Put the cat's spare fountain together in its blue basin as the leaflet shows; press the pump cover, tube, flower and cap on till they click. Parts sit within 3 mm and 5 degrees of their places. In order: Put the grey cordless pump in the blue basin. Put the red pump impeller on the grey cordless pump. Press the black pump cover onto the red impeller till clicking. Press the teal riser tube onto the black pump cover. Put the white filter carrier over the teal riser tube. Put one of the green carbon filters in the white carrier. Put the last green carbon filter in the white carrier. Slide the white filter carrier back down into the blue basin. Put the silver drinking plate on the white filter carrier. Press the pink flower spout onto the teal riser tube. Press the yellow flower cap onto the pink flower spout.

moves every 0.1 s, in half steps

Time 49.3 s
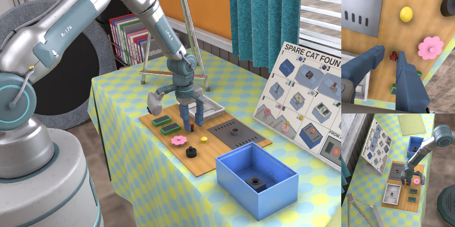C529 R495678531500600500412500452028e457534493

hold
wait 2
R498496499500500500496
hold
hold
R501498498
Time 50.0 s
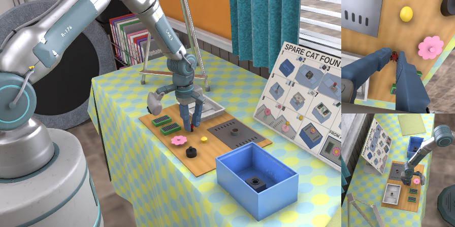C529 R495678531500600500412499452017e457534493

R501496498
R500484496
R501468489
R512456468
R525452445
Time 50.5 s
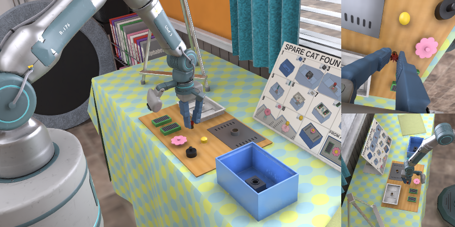C529 R495674529500600500412500452017e457530490

R535454426
R541456415
R542460409
R543462407
R544466405497500501500
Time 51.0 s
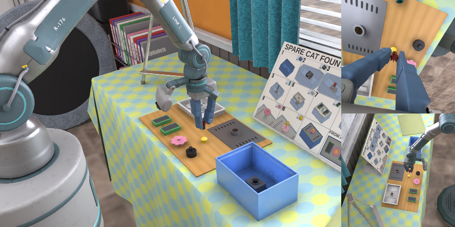C529 R505663509499600500412500452017e461520475

R544468405
R544470405
R544470405
R544472405
R544474405499502502500
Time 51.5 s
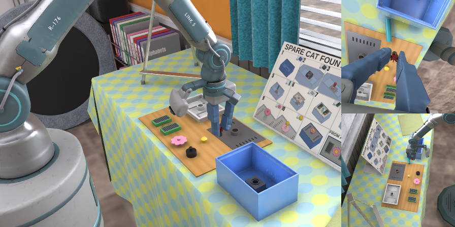C529 R518655482499600500412499452017e465514459

R545478406
R546484404
R545494404
R544504406
R539524412
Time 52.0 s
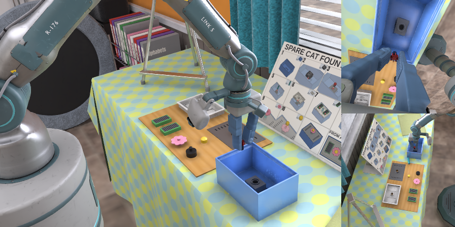C529 R530652456497600500412497453017e471515444

R534544425
R522560448
R512564472
R503550490
R497532496
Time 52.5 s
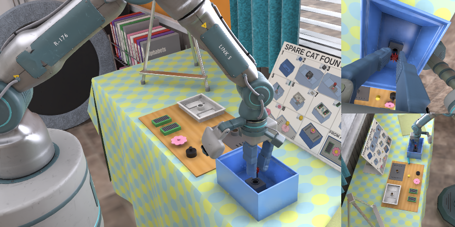C529 R536667444497600499412497453017e480526438

hold
R497502501
hold
hold
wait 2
R496496503
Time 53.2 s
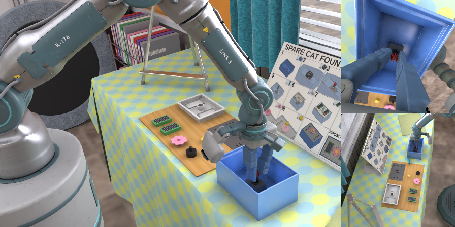C529 R536668444497600499412497453017e480528438

R495496504
hold
hold
hold
R498498499499498502500
R498500499497498501500
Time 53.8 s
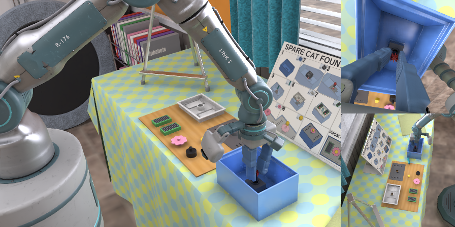C529 R536668444497600499412497453017e480528438

R498504499
R497504501498500499500
R498504499
R498504499
R497504501
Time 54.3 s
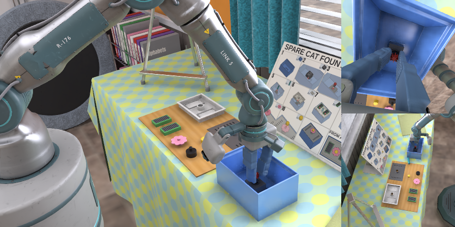C529 R536670444497600498412496452017e481529439

R497504501
R497504501
R497504501
R497502501
R497500501
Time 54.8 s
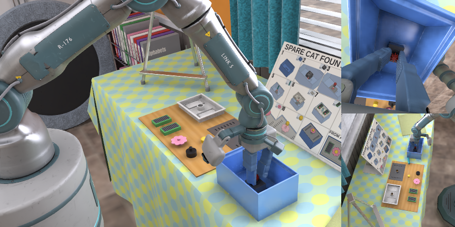C529 R536672444497600498412496452017e482530439

R497500501
hold
hold
hold
R498496499500500500510
hold
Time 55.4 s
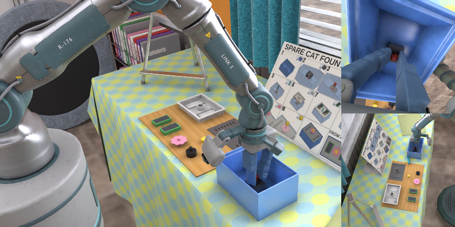C529 R536672444497600498412496452020e482530439

hold
hold
R497496501
R496494500
R492482503
R490466506
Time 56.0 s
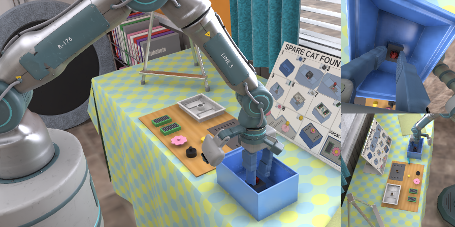C529 R535671444497600498412496452028e481529439

R482450518
R468438531
R453434548
R441442562501500498500
R433458569501500498520
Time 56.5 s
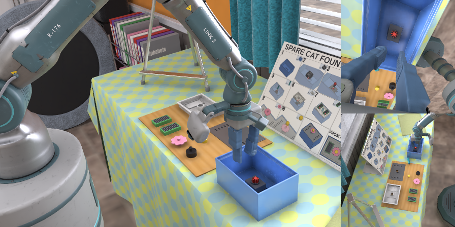C529 R528658452498600498412497452028e471516444

R428472573
R426486576502500501500
R425498578
R425508578
R426516576503500499500
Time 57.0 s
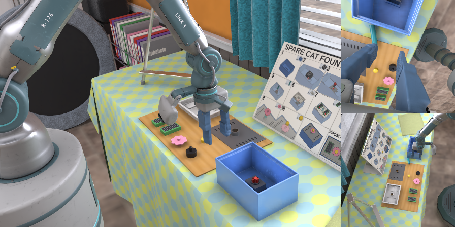C529 R508654474499600498412498452048e461509456

R428526573
R431536570
R440544561
R454550548
R469548529
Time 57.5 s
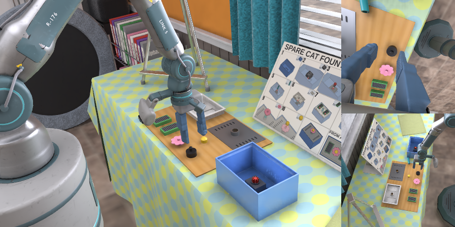C529 R492664491499600499412499452048e458513470

R484538512
R494522503
hold
R498498499501500498500
hold
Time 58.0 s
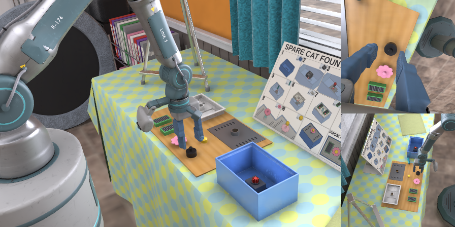C529 R490670493499600500412499452048e460517473

hold
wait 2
R499498497
R502498496
hold
R499498497
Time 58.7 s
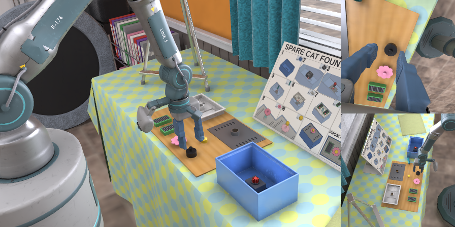C529 R490670493500600500412500452048e460518473

hold
R498498499
R498500499
R499508502
R499520502
R499528502
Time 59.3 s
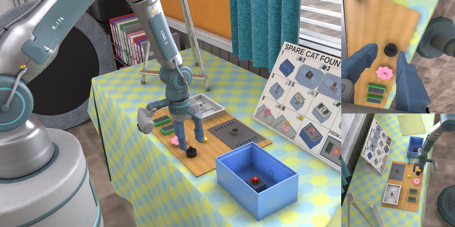C529 R490673493500600500412499452048e461519474

R500530500
R500526500
R499522497
R499516497
R500512500
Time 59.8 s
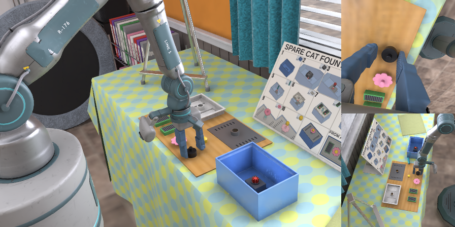C529 R490680493499600500412499452048e465525476

hold
R500500500
hold
R501498498500500500460
R500498500500500500460
R498498499500500500460
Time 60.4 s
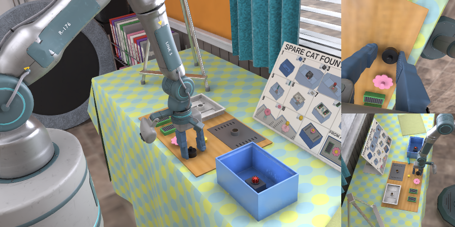C529 R491681493500600500412499452048e465526476

R498498499
hold
R498498499500500500460
R498498499500500500490
R498498499500500500490
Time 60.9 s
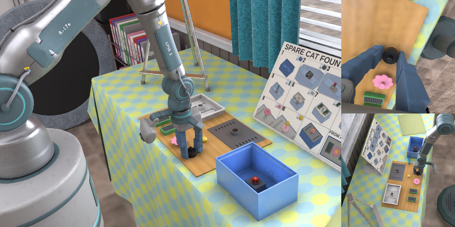C529 R491681493499600499412499452035e465526476

R498498499500500500490
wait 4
R501480498
R503460495
R514438482
R524426468
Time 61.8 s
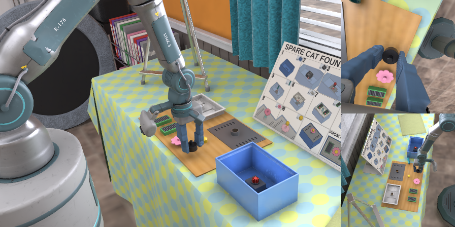C529 R493672491500600500412500452035e463520473

R542420452
R554426438
R564438427500500500500
R566452422
R569466417
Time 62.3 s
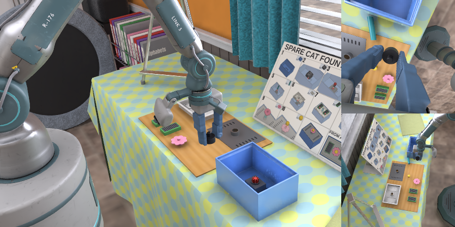C529 R508656474499600500412499452035e462510457

R572478416
R573492414
R573504414
R569522417
R565540424
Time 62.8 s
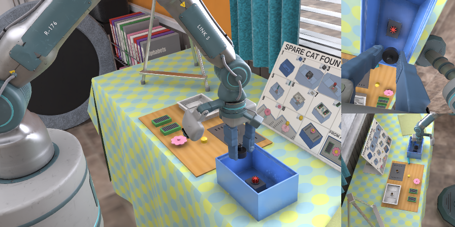C529 R527657451498600500412499452035e471515443

R550556440
R535562460
R517554480
R505538491
R498516499
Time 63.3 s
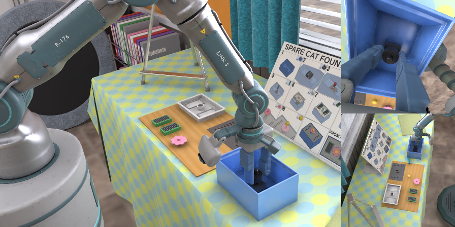C529 R534670443499600500412499452035e480527437

hold
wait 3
R497498501
R496498503
hold
R496498503
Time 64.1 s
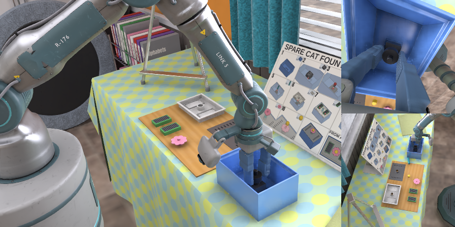C529 R534671444499600499412499452035e480527438

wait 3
R497498501
R497500501
R497504501
R498504499
R498504499
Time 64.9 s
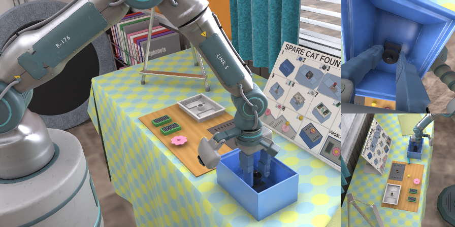C529 R534672444499600499412499452035e481528438

R497506501
R497508501
R497510501
R497512501
R497516501
